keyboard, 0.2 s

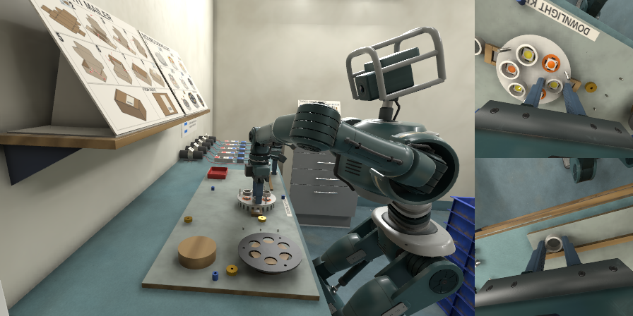R 195 363 1177, 0 100 0, -10 0 -99, 32. L 78 336 781, 0 100 -1, 12 -1 -99, 39. Base. Camera 392, 1 25 97, 100 -3 0

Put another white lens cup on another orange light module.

R> x5 L> z7
